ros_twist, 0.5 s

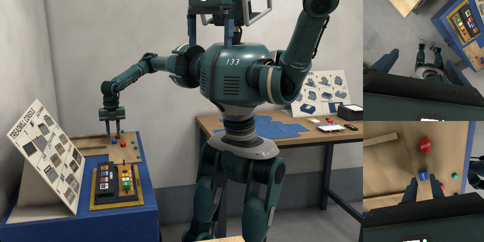R 263 -472 948, 0 0 -100, -84 54 0, 29. L 379 172 1385, 0 0 -100, 0 -100 0, 110. Base. Camera 1129 798 1472, -68 -67 -30, -70 72 -2

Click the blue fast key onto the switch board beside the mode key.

right_twist: {linear: {x: 0.000, y: 0.000, z: -0.043}, angular: {x: 0.00, y: 0.00, z: 0.00}}
right_gripper: {position: 0.029}
left_twist: {linear: {x: 0.000, y: 0.000, z: 0.000}, angular: {x: 0.00, y: 0.00, z: 0.00}}
left_gripper: {position: 0.110}
cmd_vel: {linear: {x: 0.000, y: 0.000}, angular: {z: 0.000}}
